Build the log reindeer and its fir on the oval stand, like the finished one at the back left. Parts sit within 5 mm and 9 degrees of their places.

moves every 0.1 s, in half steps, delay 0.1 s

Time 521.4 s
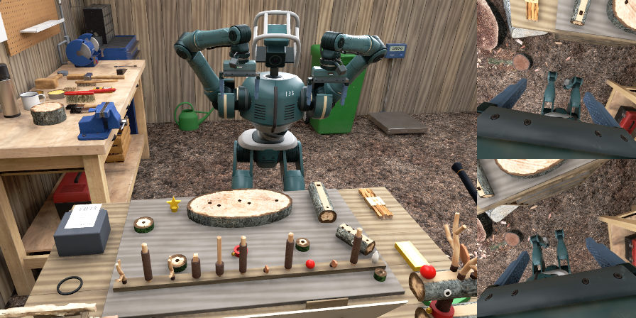C527 R502605567500600500400500499110e451568619 L580609567500600500400500499110e632570618

hold
R500496500 L500496500
R500484500e500486500 L500486500e500486500
R500470500e500468500 L500470500e500468500
R500458500e500458500 L500458500e500458500
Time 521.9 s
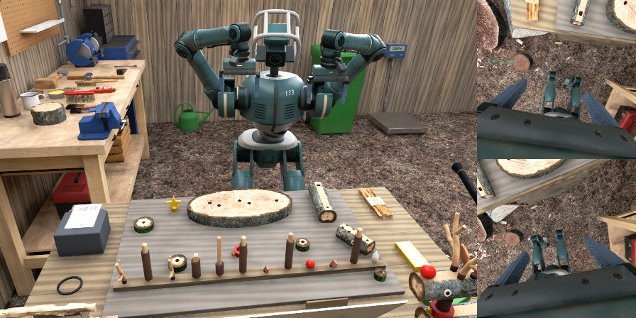C527 R502601567500600500400500499110e451565619 L580606567500600500400500499110e632567618

R500450500e502456500 L500448500e498456500
R500448500e502456500 L500448500e498456500
R500456502e500458500 L500456500e500458500
R500460500e500460500 L500462500e500460500
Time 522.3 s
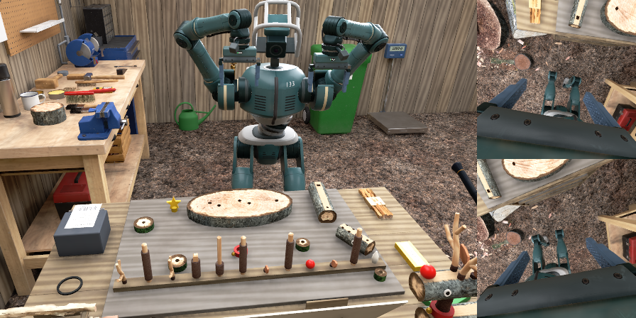C527 R502591567500600500400500499110e452555619 L580595567500600500400500499110e632557618

R500462500e500460500 L500462500e500460500
R500458500e500458500 L500458500e500458500
R500458500e500458500 L500458500e500458500
R500460500e500460500 L500460500e500460500
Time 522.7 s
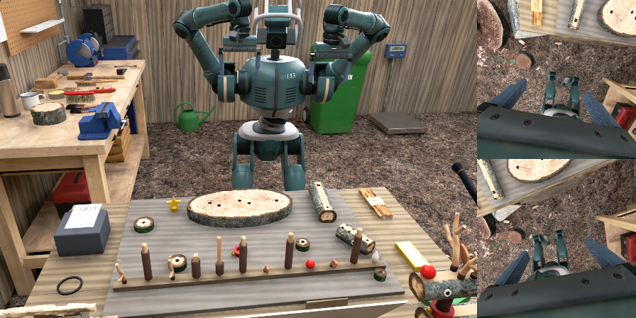C527 R502582567500600500400500499110e452546619 L580586567500600500400500499110e632548618

R500462500e500460500 L500462500e500460500
R500464500e498460500 L500464500e502460500
R500472500e496460500 L500472500e504460500
R500486500 L500486500
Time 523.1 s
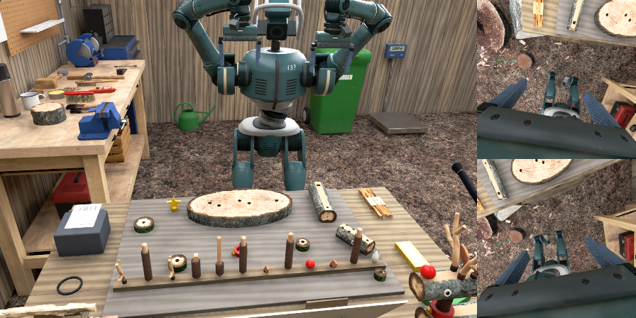C527 R502574567500600500400500499110e451538619 L580578567500600500400500499110e632540618

hold
hold
hold
hold
B501499500
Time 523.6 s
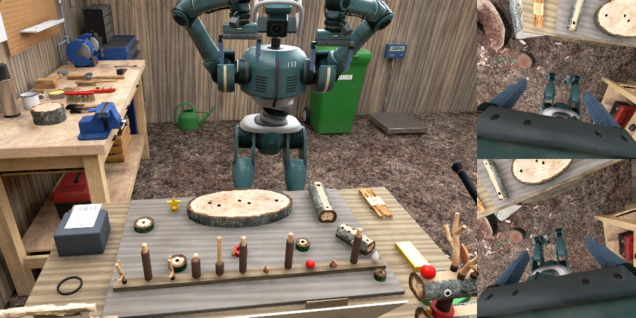C527 R502574567500600500400500499110e451537619 L580578567500600500400500499110e632539618

B505496501
B510492503
B517487504
B523482505
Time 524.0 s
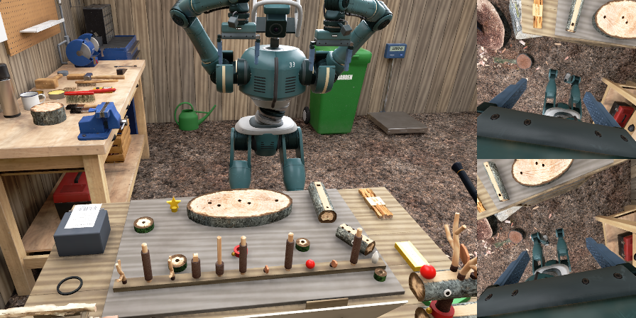C527 R500574563499600500400499499110e449537614 L578578563500600500400500498110e630539615

B529477506
B534473508
B538470509
B541468510
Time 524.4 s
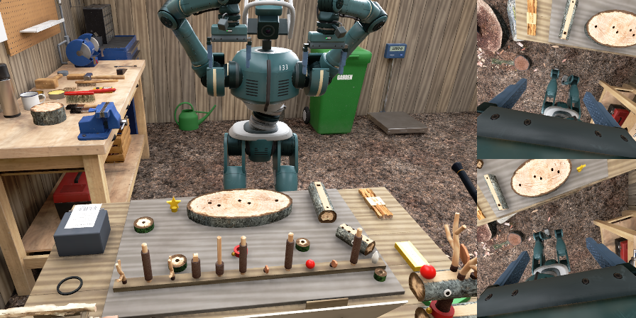C527 R491574547500600500400500496110e439537598 L569578549500600500400500496110e620539603

B544465510
B546464510
B547464510
B547464511
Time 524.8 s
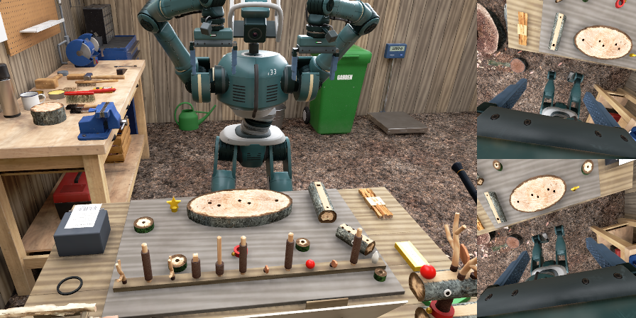C527 R479574526500600500400500493110e426537575 L557578530500600500400500493110e607539585

B547464511
B544465510
B542467510
B539470509
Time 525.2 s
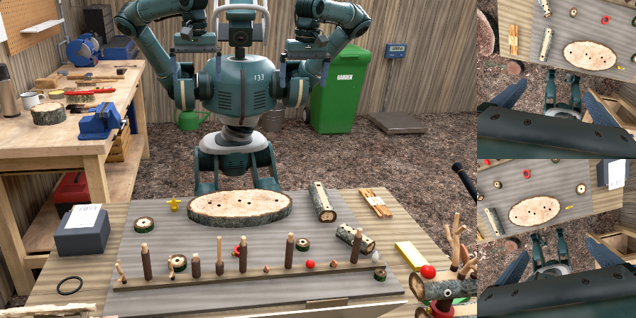C527 R469574504500600500400500490110e414537552 L546578511500600500401500490110e594539568

B535473508
B529477507
B524481506
B518485504
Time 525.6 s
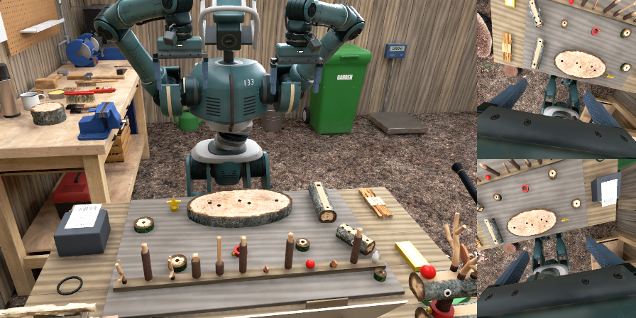C527 R462574489500600500401500488110e406537536 L540578498500600500401500487110e586539555

B512490502
B506495501
hold
hold
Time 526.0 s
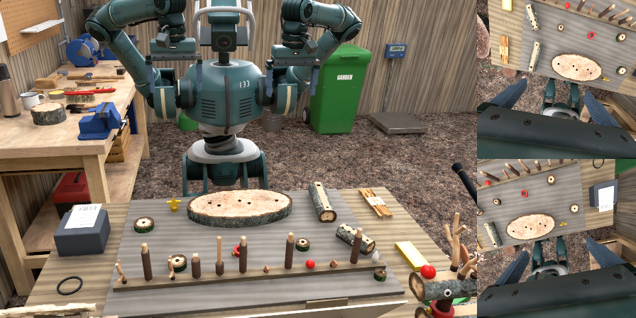C527 R460574486500600500401500488110e404537532 L538578495500600500401500487110e584539552

hold
hold
hold
E503512
E508536
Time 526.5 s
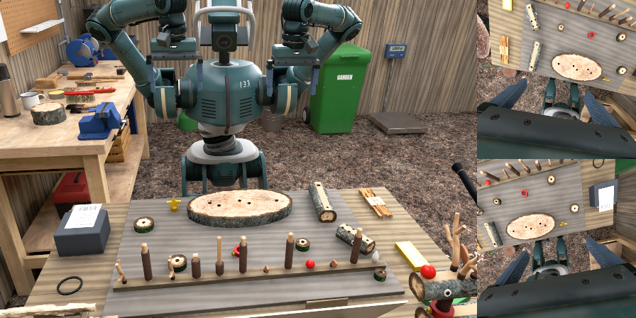C527 R460574486500600500401500488110e404537532 L538578495500600500401500487110e584539552

E514563
E517575
E515565
hold
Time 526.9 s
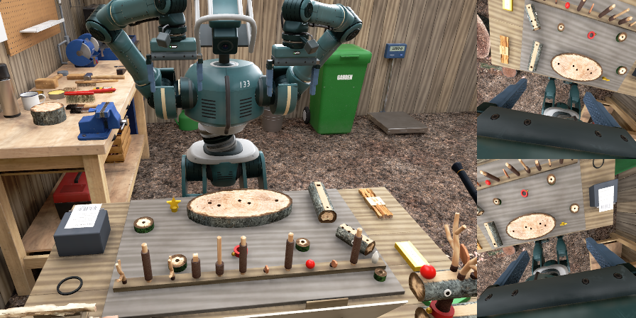C527 R460574486500600500401500488110e404537532 L538578495500600500401500487110e584539552

hold
hold
hold
hold
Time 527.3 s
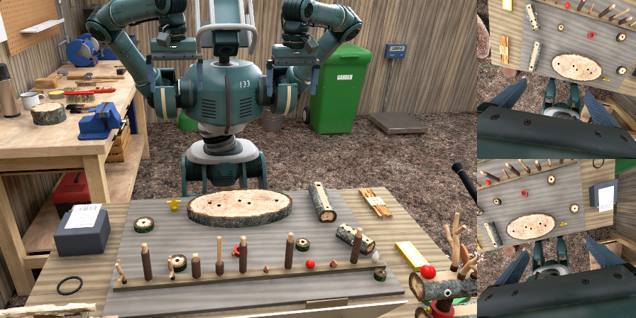C527 R460574486500600500401500488110e404537532 L538578495500600500401500487110e584539552

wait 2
L510508487498500500500
L520518470496500500500
L533536450494500499500
L540554435490500499500
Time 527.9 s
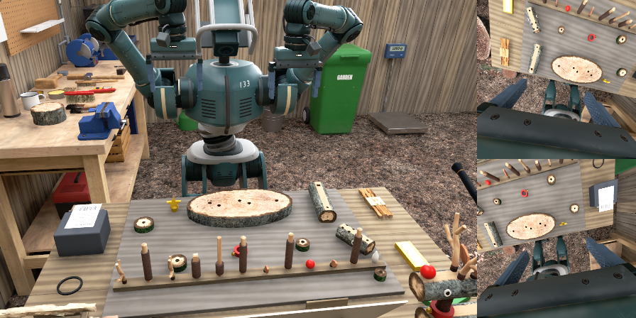C527 R460574486500600500401500488110e404537532 L541581491500600498401500487110e585541550

L545564427486500498500e528538469
L548568425484500498460
L548570425484500498460
L548570425482500498460
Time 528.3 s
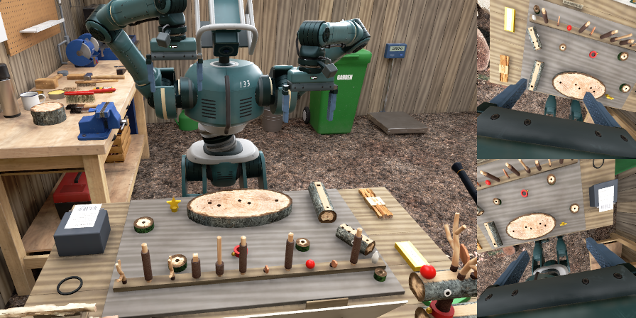C527 R460574486500600500401500488110e404537532 L551595475501599489401500487102e591549543

L548572425482500498460
L546572425482500498460e522548472
L546572425482500498460e520550472
L546572425482500498460
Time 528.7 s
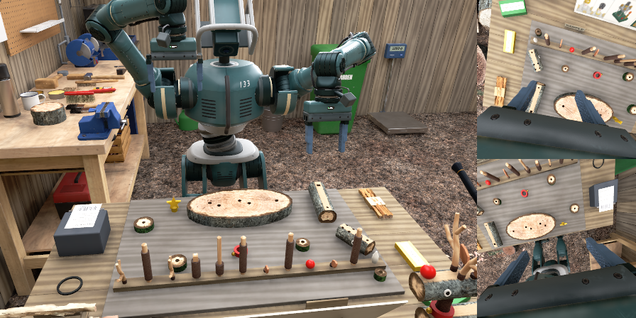C527 R460574486500600500401500488110e404537532 L561611459503597477401500487066e595559537

L545570427482500498468
L545572427482500500500
L543572429484500500500e508556471
L540568435488500499500e504558470
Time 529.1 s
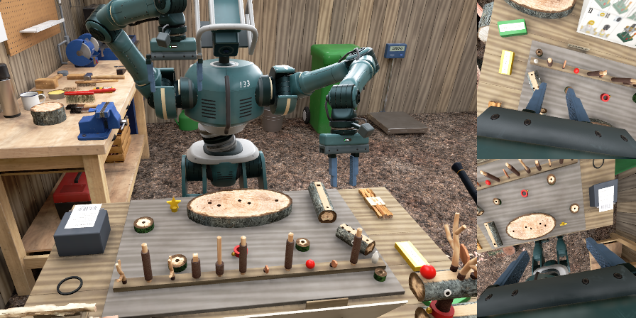C527 R460574486500600500401500488110e404537532 L571627443504594465401500487030e597570531

L531552449490500499500e497540475
L518536466
L508516483496500500500
L503506494
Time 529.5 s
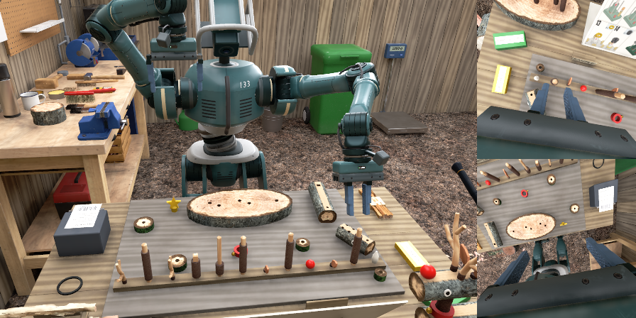C527 R460574486500600500401500488110e404537532 L577637434505592460401500487030e596576527

hold
hold
L501514494
L504528486
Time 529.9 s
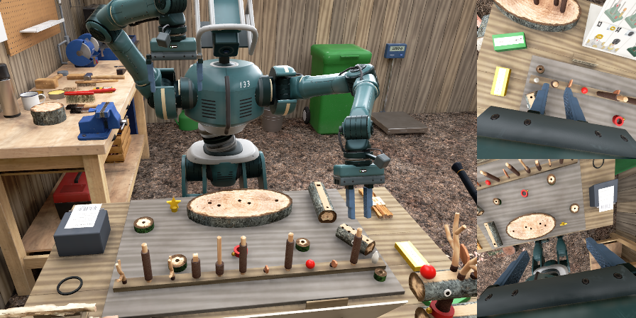C527 R460574486500600500401500488110e404537532 L577638433505591459401500487030e596577527

L502538482
L502540482
L502534486
L501522490
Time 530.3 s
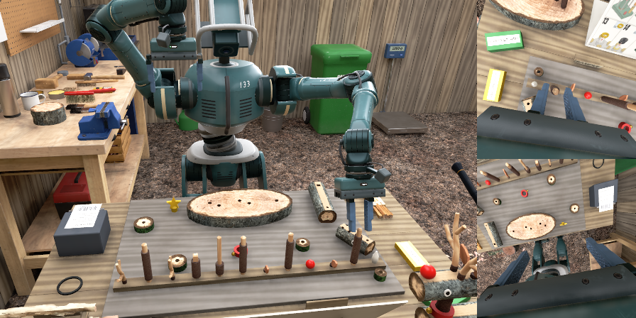C527 R460574486500600500401500488110e404537532 L578646430505591460401500487030e594581523

L501510494
hold
hold
L500500500500500500470
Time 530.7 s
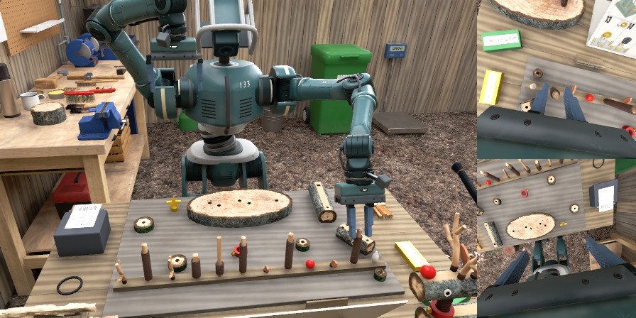C527 R460574486500600500401500488110e404537532 L578648429505591460401500487030e594582523

hold
hold
hold
hold
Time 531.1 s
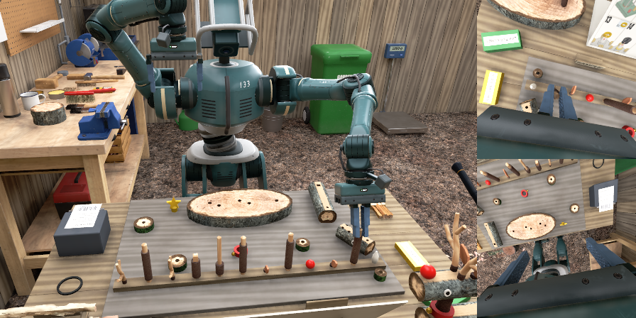C527 R460574486500600500401500488110e404537532 L578648429505591460401500487010e594582523

hold
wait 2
R498506488e496508485 L500482500
R494516471496502500500e491518473 L498466502
R490534452494504499500 L489466509
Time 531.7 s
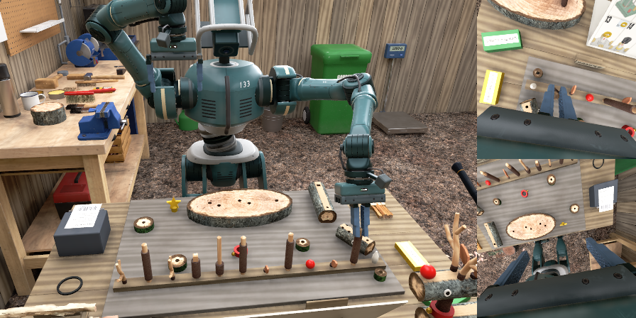C527 R460574484500600500401500488110e403539529 L578645429505591460401500487010e594580523

R488550438492506499500 L475478521
R487562428490506499500 L457482539
R487566426486508498460 L439484555
R485568426486510498460 L427484565
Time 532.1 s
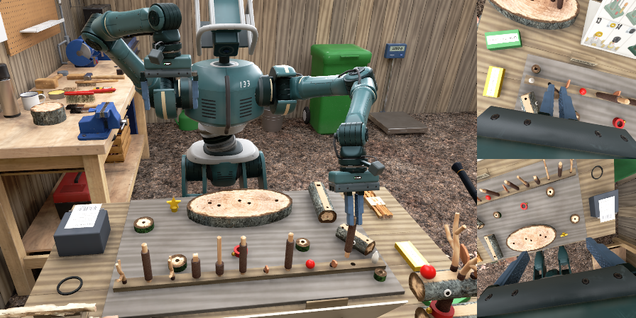C527 R457586470500600494400500492110e401545522 L571640435505591459401500487011e596575527

R485568426484510500460 L421486571e498462518
R485570426484510500460e492534469 L421490569502500500500
R487568426484510500460 L421492571
R485570426484510500460 L421492571
